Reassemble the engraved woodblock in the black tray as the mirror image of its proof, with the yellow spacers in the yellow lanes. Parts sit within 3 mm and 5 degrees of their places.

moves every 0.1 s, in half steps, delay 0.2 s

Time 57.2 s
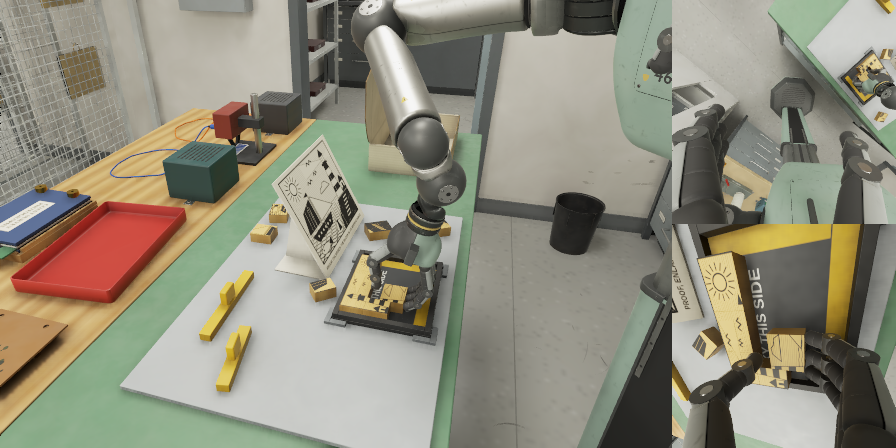C531 R527637424475597507593526473048t500466645i523532647m500532647r477532647e520533479 L577519338500600501461499592126t500576645i523426647m500426647r477426647e631448282

R483500504
R490498502
hold
hold
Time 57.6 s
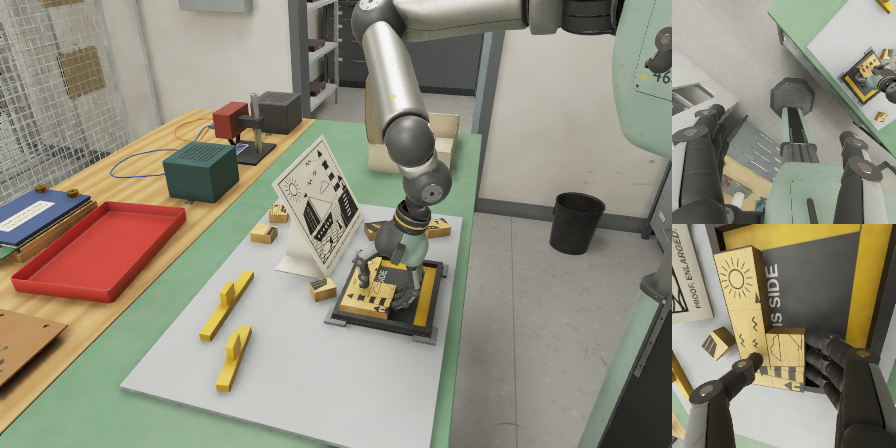C531 R521638425475597508593526473048t500466645i523532647m500532647r477532647e520531481 L577519338500600501461499592126t500576645i523426647m500426647r477426647e631448282

Rm500499500r500499500
Ri500499499
hold
Rm500498500
R504496498i500498500r500498500
R511494496
R514484496i500499500
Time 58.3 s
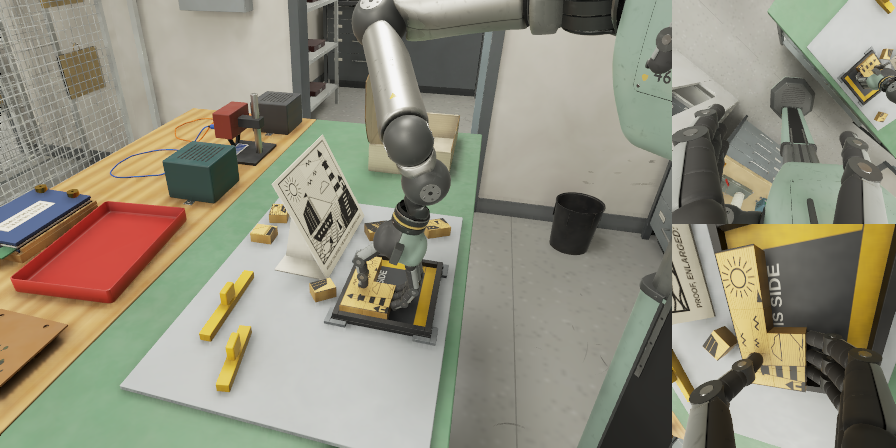C531 R521638425475597508593526473049t500466645i523533646m500533647r477533647e520531481 L577519338500600501461499592126t500576645i523426647m500426647r477426647e631448282

R513468497r500500499
R501466498497502497500t500497500i500504500m500503500r500504500
R489474501495506491500m500504500r500504500
R467474502493514486500
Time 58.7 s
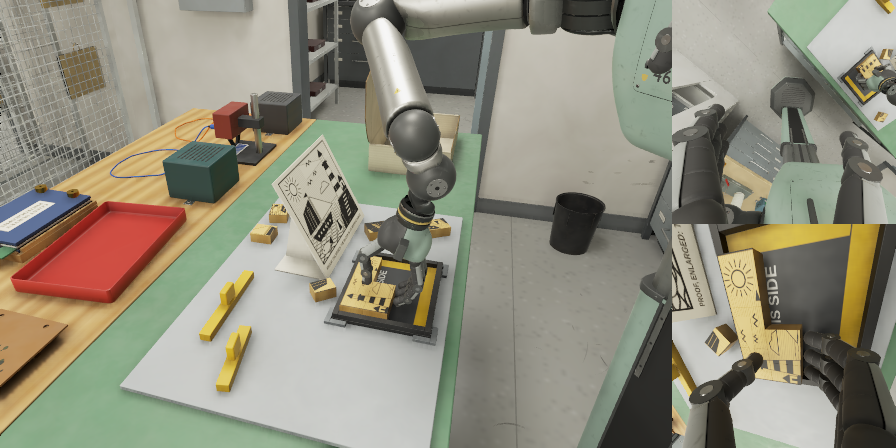C531 R523634424475597507593526473047t500466645i523531646m500531647r477531647e520529480 L577519338500600501461499592126t500576645i523426647m500426647r477426647e631448282

R443466503491522485500
R427460504491526485500
R419462504493526484500
R417466507493528484500
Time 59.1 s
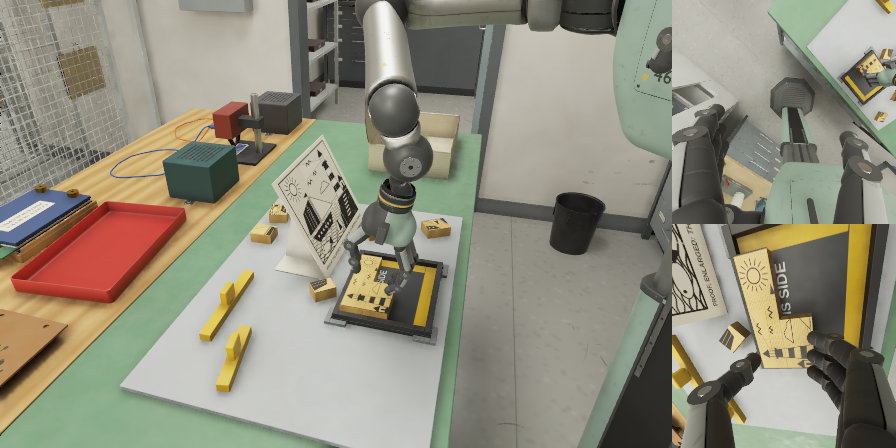C531 R516628425484599504591516462053t500464645i523535646m500535647r477534647e522524487 L577519338500600501461499592126t500576645i523426647m500426647r477426647e631448282

R414468510493528484500e495482493
R415472515495528488500e490482484
R415474518498528496500 Le499500502
R420476522500528500500
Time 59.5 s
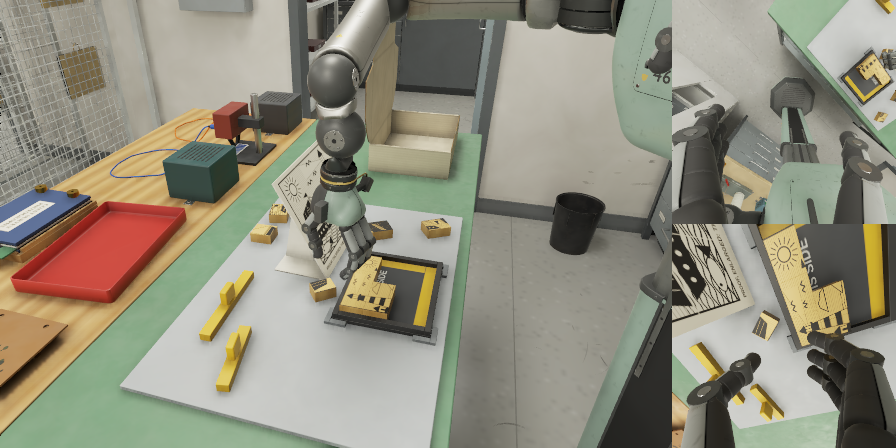C531 R500621426496600501584504445053t500464645i523535646m500535647r477535647e523520488 L577519338500600501461499592126t500576645i523426647m500426647r477426647e631448282

R423476527500528500500e488490480
R425476531500530503500e488472477
R428480537500530503500e488478477
R432482542500528500500 Le497500500
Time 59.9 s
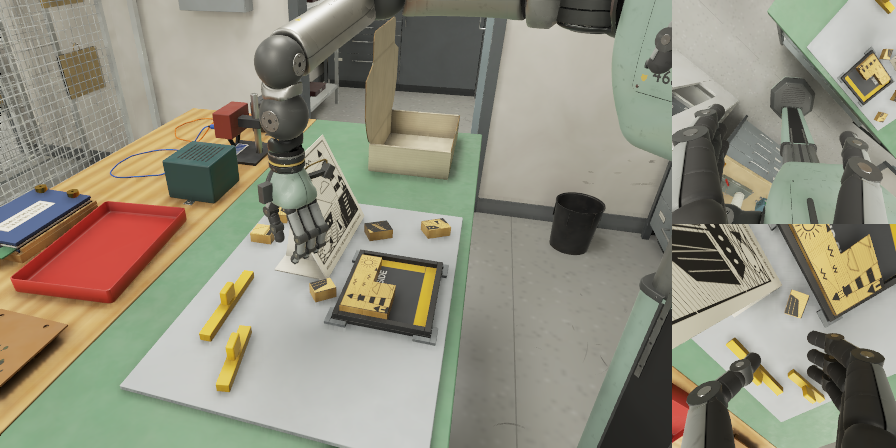C531 R478615431501600500568499427053t500464645i523535646m500535647r477535647e521517485 L577519338500600501461499592126t500576645i523426647m500426647r477426647e631448282

R435486547500530500500
R441488553502530501500
R443488557502532501500
R451496563502532501500
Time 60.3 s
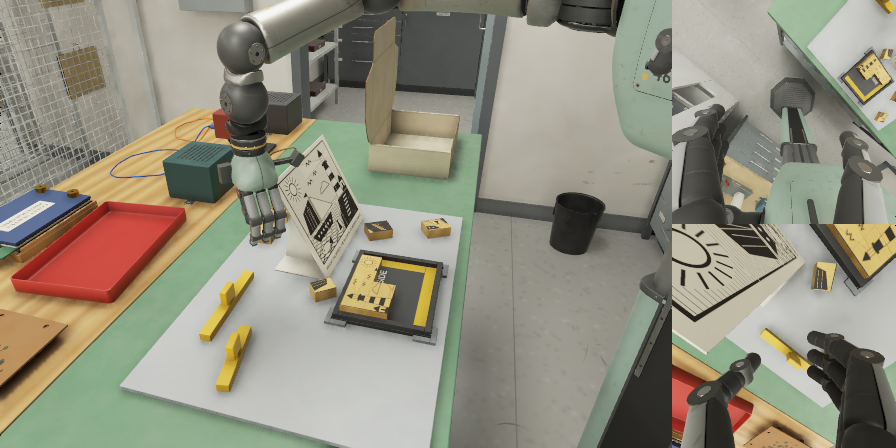C531 R464612439500600500552500415053t500464645i523535646m500535647r477535647e519515481 L577519338500600501461499592126t500576645i523426647m500426647r477426647e631448282

R457502568502530501500
R464508572500530500500
R473514571499530502500
R479524573500530503500
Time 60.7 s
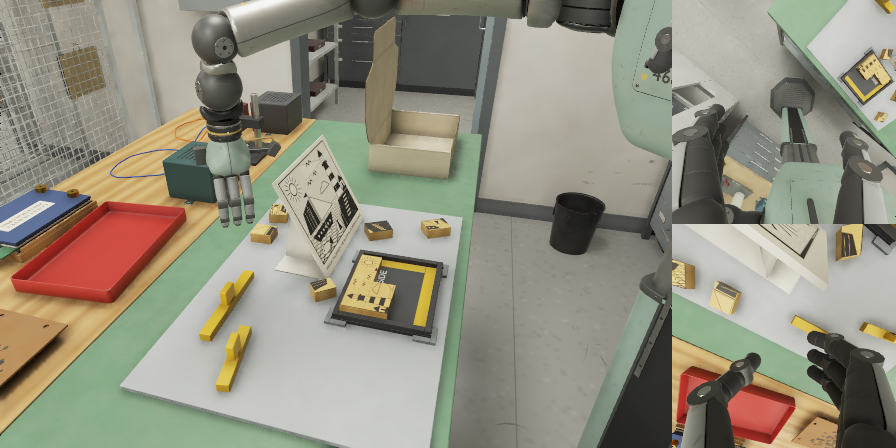C531 R450611454500600500527500404053t500464645i523535646m500535647r477535647e517516476 L577519338500600501461499592126t500576645i523426647m500426647r477426647e631448282

R490534575502530501500e492528475
R501540571502530501500e495536481
R512546564502530501500e504540495
R527552556500530500500e509534518
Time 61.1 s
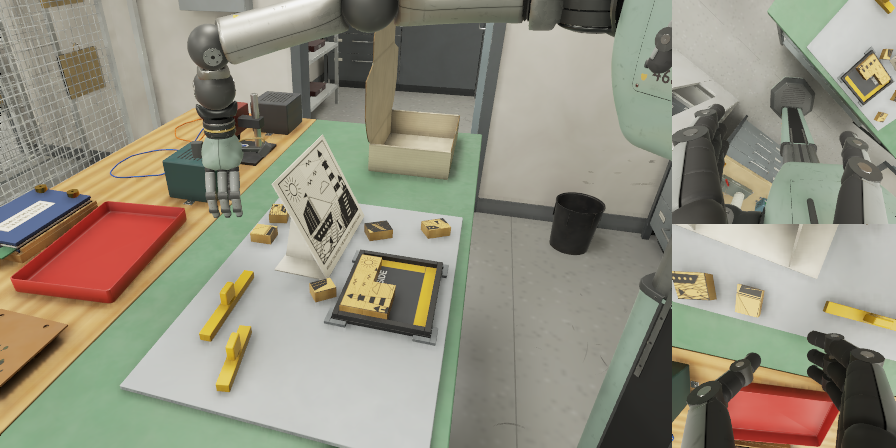C531 R444617471500600500504500400053t500464645i523535646m500535647r477535647e515522472 L577519338500600501461499592126t500576645i523426647m500426647r477426647e631448282

R536548548500530500500
R537538533500524500500
R530524517502516501500
R521510507502510501500
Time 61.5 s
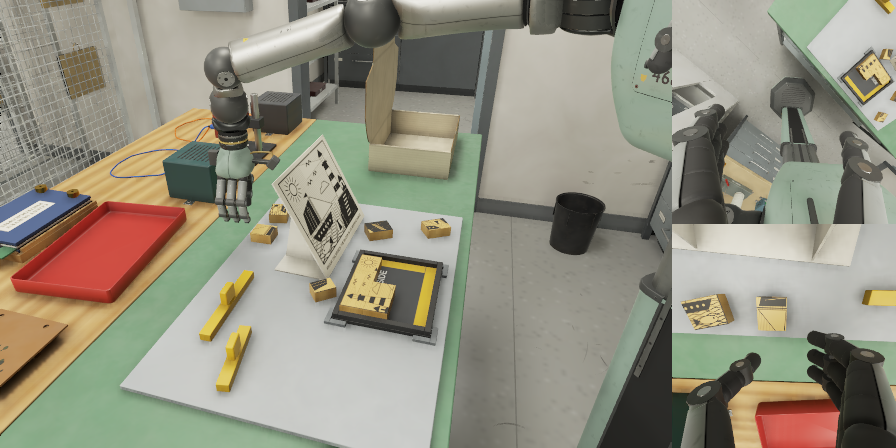C531 R448628484500600500481500402053t500464645i523535646m500535647r477535647e518528476 L577519338500600501461499592126t500576645i523426647m500426647r477426647e631448282

R510500500
hold
hold
hold
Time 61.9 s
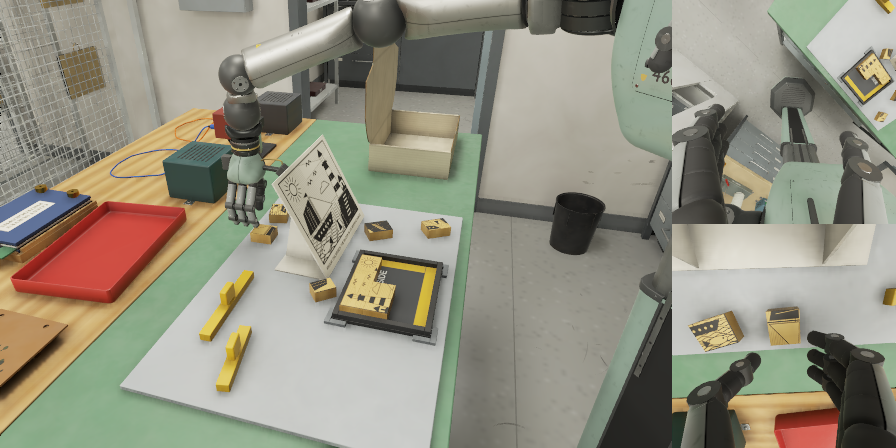C531 R452632487500600501473501404053t500464645i523535646m500535647r477535647e521529482 L577519339500600501461499592126t500576645i523426647m500426647r477426647e631448282

hold
hold
R506496499
hold
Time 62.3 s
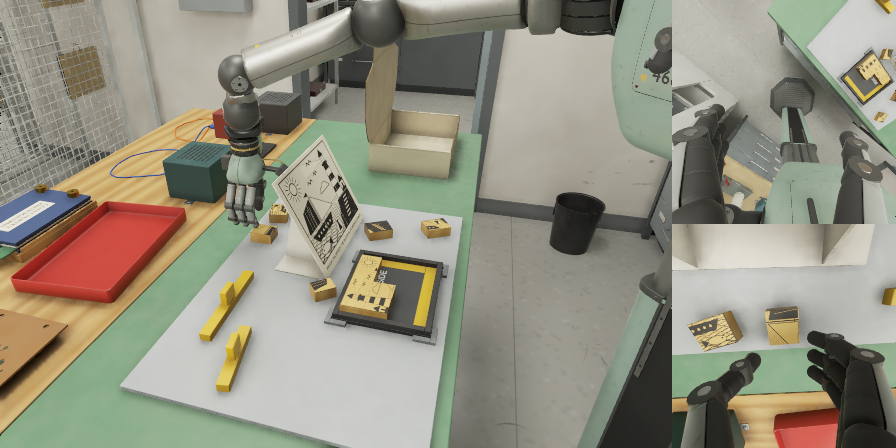C531 R452632486500600501473501404053t500464645i523535646m500535647r477535647e521529482 L577519338500600501461499592126t500576645i523426647m500426647r477426647e631448282

hold
R504496498
hold
R507498498
R515508494497498500500
